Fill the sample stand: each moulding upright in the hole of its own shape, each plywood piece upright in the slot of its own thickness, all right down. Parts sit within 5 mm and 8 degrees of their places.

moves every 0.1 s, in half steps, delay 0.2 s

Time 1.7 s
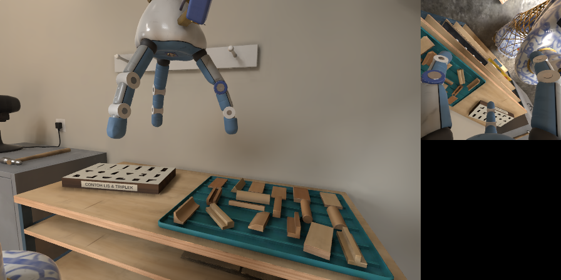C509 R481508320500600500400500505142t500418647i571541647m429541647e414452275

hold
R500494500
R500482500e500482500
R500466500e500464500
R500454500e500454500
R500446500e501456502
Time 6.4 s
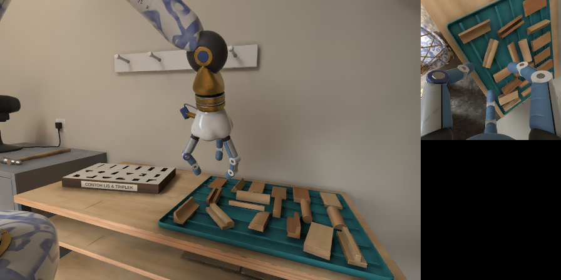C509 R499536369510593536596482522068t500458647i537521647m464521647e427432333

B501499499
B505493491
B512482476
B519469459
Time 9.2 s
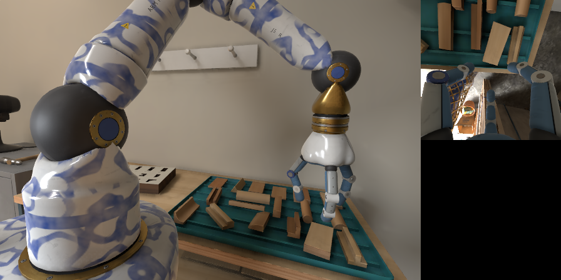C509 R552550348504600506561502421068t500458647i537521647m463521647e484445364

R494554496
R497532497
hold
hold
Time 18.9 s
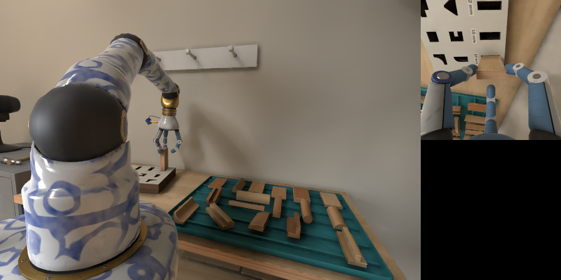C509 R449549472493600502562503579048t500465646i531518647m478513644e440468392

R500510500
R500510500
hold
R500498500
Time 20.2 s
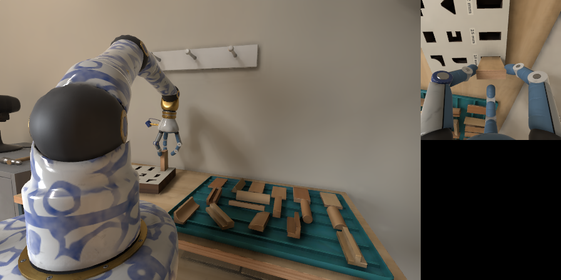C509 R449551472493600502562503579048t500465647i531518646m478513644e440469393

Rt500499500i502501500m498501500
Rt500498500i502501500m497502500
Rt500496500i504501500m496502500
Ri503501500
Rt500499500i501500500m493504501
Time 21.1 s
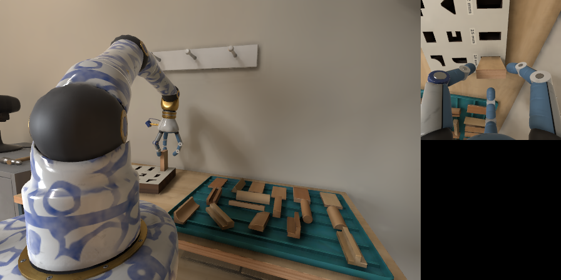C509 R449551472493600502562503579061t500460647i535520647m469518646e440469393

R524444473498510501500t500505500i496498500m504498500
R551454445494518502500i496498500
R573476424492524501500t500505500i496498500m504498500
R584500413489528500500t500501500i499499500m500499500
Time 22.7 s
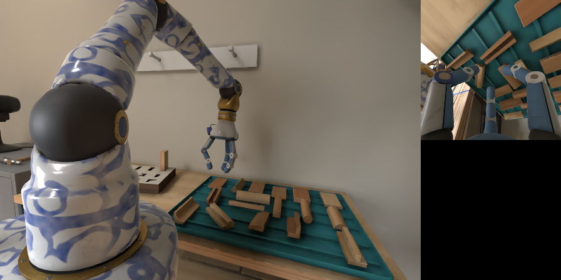C509 R507549409489598482599511500048t500468646i527516646m473516646e457447377

R588514407485542489500e539526517
R586516408485542489500
R588516407485540489500
R588516409485536489500
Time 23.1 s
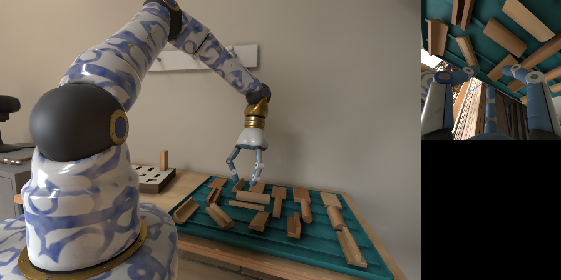C509 R525552389488596474595503468048t500468646i527516646m473516646e465451380

R587516409485534489500
R586516408485534489500
R588516407487530490500
R588516407489528489500
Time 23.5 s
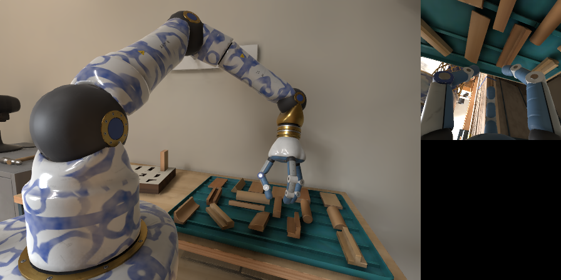C509 R544556369487594467582492444048t500468646i527516646m473516646e478459382

R587516409489524489500e573548488
R582516413492520490500e571548483
R563520432495512493500
R542524453
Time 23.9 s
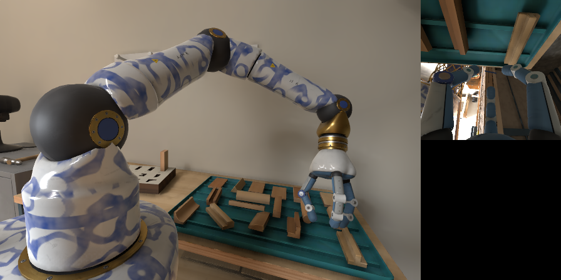C509 R562559350486592462568482429048t500468646i527516646m473516646e494468380

R522518478
hold
hold
hold
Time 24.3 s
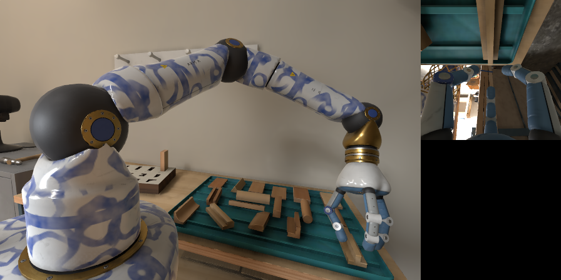C509 R570563341486591462565479427048t500468646i527516646m473516646e504475376

hold
hold
R499510503
R499524503500502500500
R499534503
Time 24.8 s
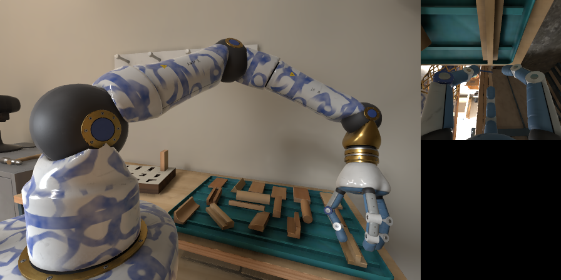C509 R570563341487591462565479427048t500468646i527516646m473516646e504475376

R501538502
R500532500
R500524500t500502500i498499500m502499500
R500514500t500504500i496498500m504498500
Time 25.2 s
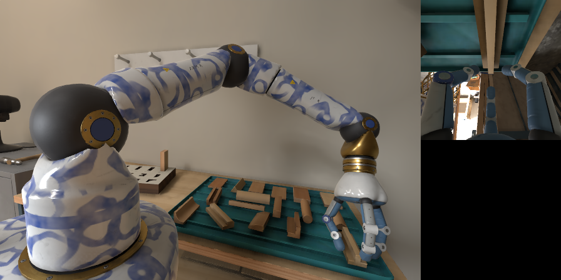C509 R570570341486591462565479427048t500468646i527516646m473516646e505478377

hold
Rt500504500i496498500m504498500
Rt500504500i496498500m504498500
Rt500504500m503498500
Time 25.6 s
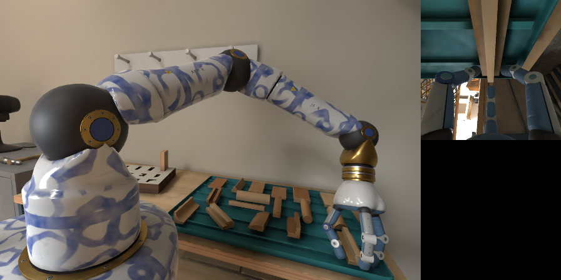C509 R570573341486591462565479427041t500471646i525514646m475515646e506480377

Rt500501500i499499500m501499500
Ri498498499m501499499
Rt500502499i496497499m502498499
R500498500t500503499i497497499
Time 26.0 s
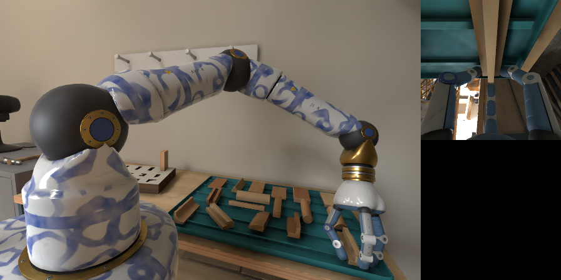C509 R570573341486591462565479427035t500473647i522514647m479512646e506480377

R500486500502500499500m502499500
R500470500504500499500
R499456503511500496500
R500446506520500492500
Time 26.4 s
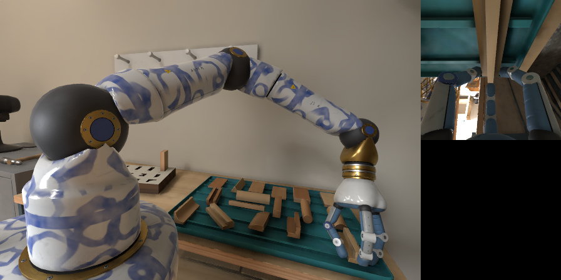C509 R570571341487592463565480427033t500474646i521513646m481511645e506479377

R506446515530500488500
R510452526536500488500
R514460535536500488500
R515462537532500487500
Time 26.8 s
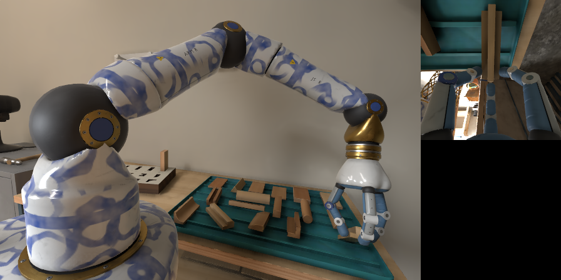C509 R571561344493597479564488424033t500474646i521513646m481511646e503467372

R512456534524500490500
R509452527517500495500
R505456517510500498500
R503464507
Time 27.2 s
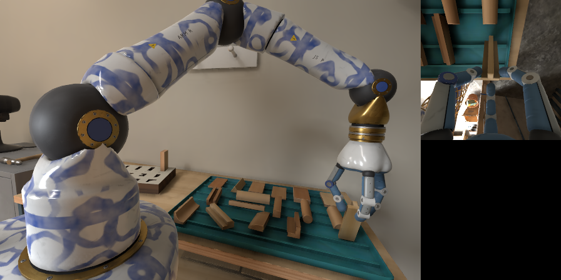C509 R574552352501600499563499423033t500474646i521513646m481511646e500457365

R501480504
hold
R500500500
hold
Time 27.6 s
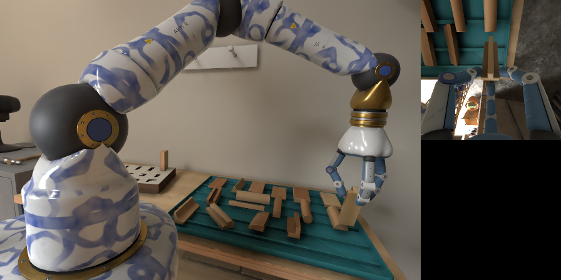C509 R575546354501600502563501423033t500474646i521513646m481511646e498453362

R498498501t500504499i497495498m502499499
R491488510t500507498i494493497m505497498
R479480528500498500500i493493497e473488513
R458476556500488500500t500507498m504497498e454480519
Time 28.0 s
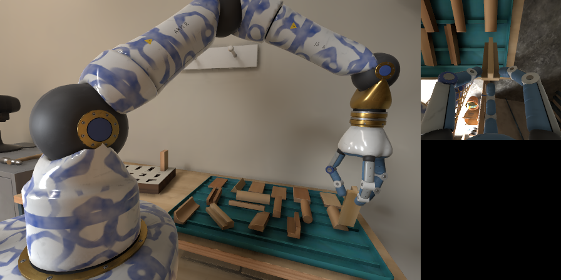C509 R574546354501600502563501422032t500474646i521513646m482511645e498453362

R438478583502478499500e438472518
R425482597504470499500i494492497
R419486599504464499500m501500500
R416492598504460499500
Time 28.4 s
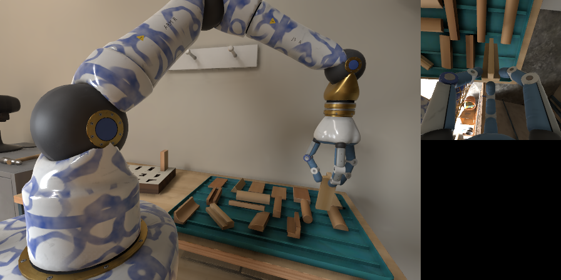C509 R564541368502600503571501430027t500475646i520513646m486508643e489449365

R412494598506456498500
R409494595506452498500
R408494593506450498500
R406494589507446495500
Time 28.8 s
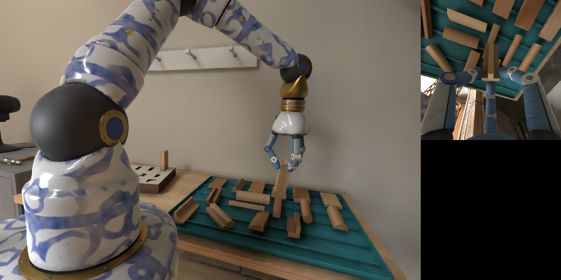C509 R546539389503600507589501455027t500475646i520513646m487508643e475442366

R403494586507442495500
R400494583506440493500
R399494581508438493500e457488489
R396494578507436491500
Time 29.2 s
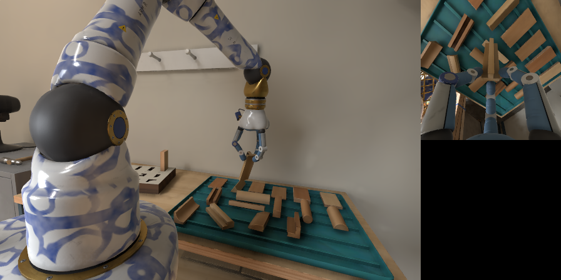C509 R523538410503599512600497500027t500475646i520513646m487508643e462437362

R392494575506434489500
R391492572508434488500
R389494568508432488500i495491497
R387494562507432486500
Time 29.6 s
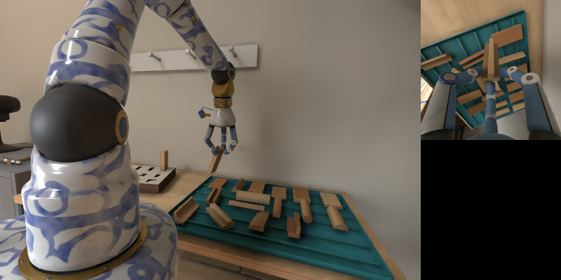C509 R503537425504598518591489541027t500475646i520513646m487508643e456436361

R386494561507432484500
R385494557507432484500
R383494553506432483500
R380494550508434482500
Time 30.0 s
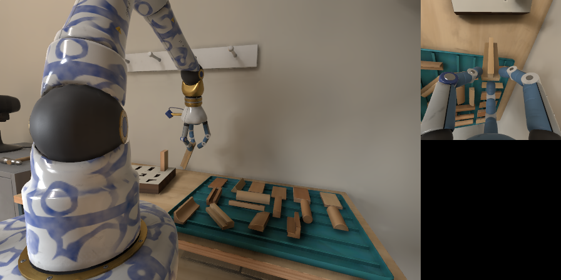C509 R479536439504597524558478579027t500475646i521513646m487508643e450434359

R377494547508436482500
R377494543507438480500
R376496539505438481500
R374496535505440481500e453514512
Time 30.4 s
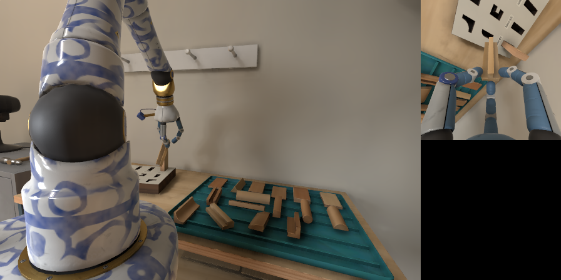C509 R453535450504595530511469595027t500475646i521513646m487508643e443435360

R374494531505444481500
R373494527505448481500
R374494524505450481500
R373496521505452481500
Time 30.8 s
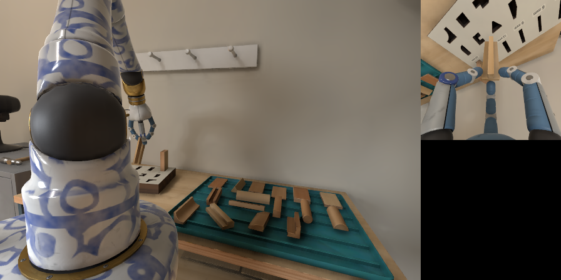C509 R423534458505593536461469587027t500475646i521513646m487508643e431440363

R369496518506456483500
R370500513504462483500
R371506511505466485500
R374516509504468488500
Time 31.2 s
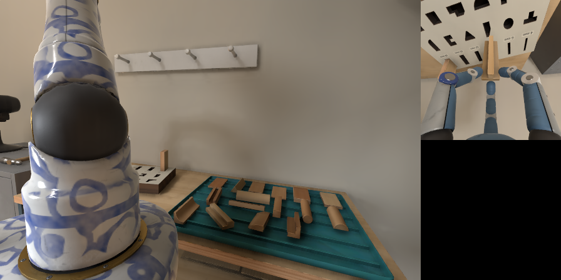C509 R399533462505592540434473570027t500475646i521513646m487508643e422444365

R386526505503474490500
R417536503502484495500
R453538501
R483524500
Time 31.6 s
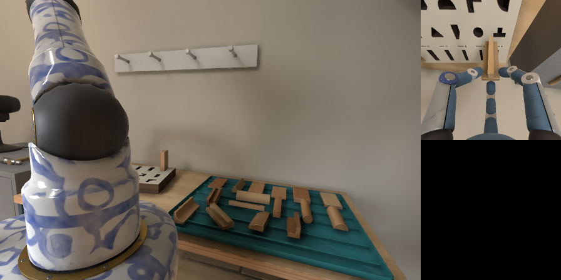C509 R373537464505591542419479554027t500475646i521513646m487508643e410455369

R498508501
hold
hold
hold
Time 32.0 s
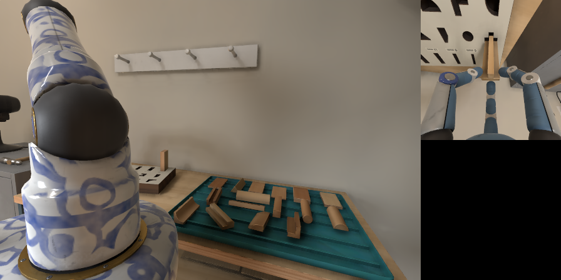C509 R370542464504590543418479553027t500475646i521513646m487508643e406459371

hold
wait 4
R499504498499502498500
R499508498
R499508498
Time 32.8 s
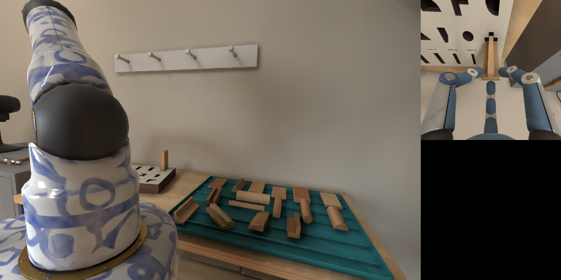C509 R370541464504590543418479553027t500475646i521513646m487508643e407459371

R502506499
R502506499
R500506500
R500506500
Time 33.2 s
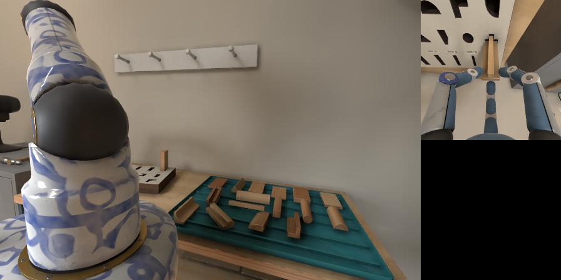C509 R370543464505590542418479554027t500475646i521513646m487508643e406460371

R500508500
R500510500
R500510500
R502510499
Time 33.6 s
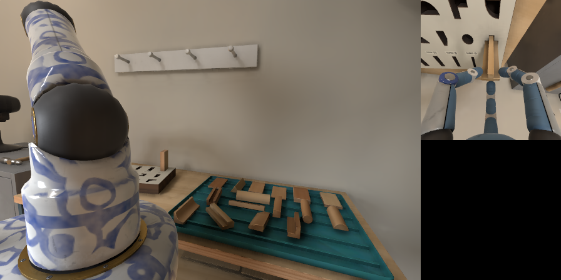C509 R370545464505590543418479554027t500475646i521513646m487508643e406460371

R501510497
R500510500
R500512500
R500512500
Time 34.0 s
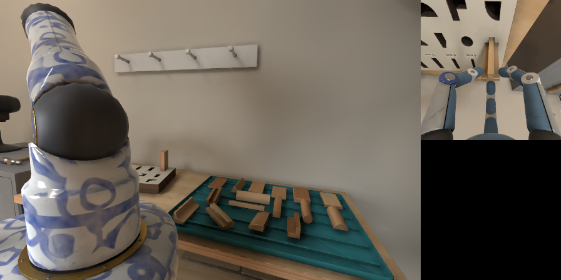C509 R370547464505590542418479554027t500475646i521513646m487508643e405461371

R500510500
R500508500
R502508499
hold
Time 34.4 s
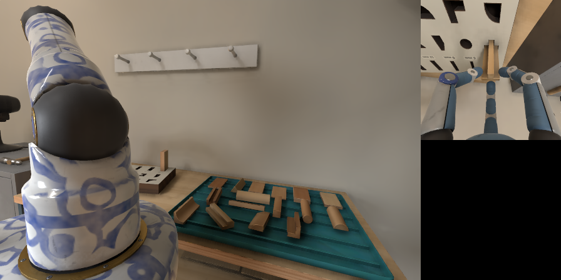C509 R370550464505590543418479554027t500475646i521513646m487508643e404463372

R500498500
hold
hold
hold
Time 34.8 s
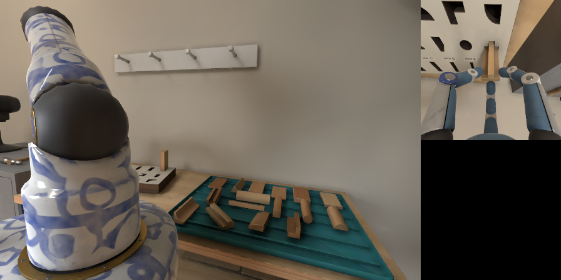C509 R370550464505590542418479554027t500475646i521513646m487508643e404463372

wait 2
Rt500505498i496494498
Rt500502499i499498499
R502500499500502500500t500499500i501500500
Rt500499500i501500500m499501500
Rt500498500i501501500m498501500
R500500500t500497500i502501500m497502500
Rt500497500i503501500m497502500
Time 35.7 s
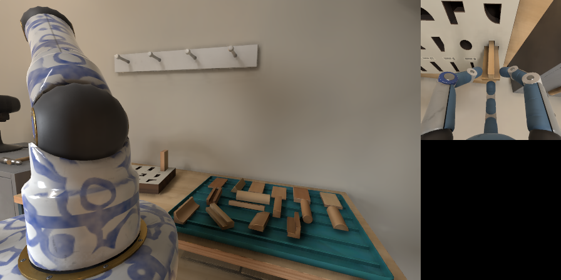C509 R370550464506590542419479555030t500473646i522514647m486508643e404463372

hold
R500494500t500501500i501500500m494503501
R500472500498502501500t500501500m493504502
R507450495499506503500t500498500i502501500m491505503
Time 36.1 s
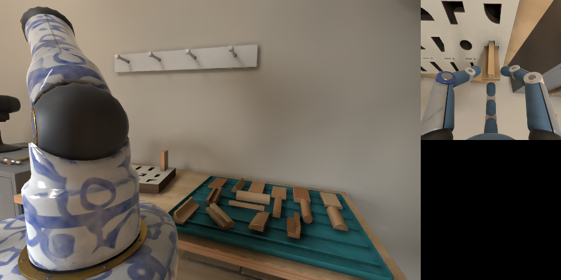C509 R370550464506590542419479555036t500470647i525515647m484510643e404463372

R540448482497520510500t500492500i507504500m488507502
R577460467494534517500t500486500i512506500m486508501
R603484457490548523500t500483500i515508500m483509501
R614506452488556524500t500482500i517509500m483510500
